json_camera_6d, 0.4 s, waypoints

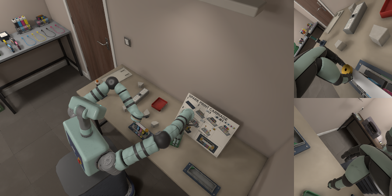R 211 288 1263, 1 67 75, -57 62 -54, 63, tips 13 2 105, 18 77 106, 3 77 105. L -97 174 1480, 1 67 74, 44 66 -60, 11, tips 12 -23 104, 12 -55 105, 6 -38 53. Base. Camera 1314, -1 -67 -74
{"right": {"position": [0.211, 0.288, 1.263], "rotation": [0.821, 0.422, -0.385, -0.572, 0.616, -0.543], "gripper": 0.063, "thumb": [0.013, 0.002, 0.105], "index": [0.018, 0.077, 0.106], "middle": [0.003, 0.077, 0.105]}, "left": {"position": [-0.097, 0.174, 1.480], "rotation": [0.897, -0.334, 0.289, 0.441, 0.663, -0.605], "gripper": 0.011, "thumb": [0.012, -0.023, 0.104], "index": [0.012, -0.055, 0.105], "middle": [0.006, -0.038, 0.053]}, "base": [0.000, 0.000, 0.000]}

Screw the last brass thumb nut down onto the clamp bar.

{"right": {"position": [0.211, 0.288, 1.263], "rotation": [0.821, 0.421, -0.387, -0.571, 0.616, -0.543], "gripper": 0.063, "thumb": [0.013, 0.001, 0.105], "index": [0.018, 0.077, 0.105], "middle": [0.003, 0.077, 0.105]}, "left": {"position": [-0.096, 0.174, 1.480], "rotation": [0.898, 0.323, -0.299, -0.440, 0.670, -0.598], "gripper": 0.000, "thumb": [0.012, -0.034, 0.101], "index": [0.015, -0.043, 0.102], "middle": [0.005, -0.037, 0.054]}, "base": [0.000, 0.000, 0.000]}
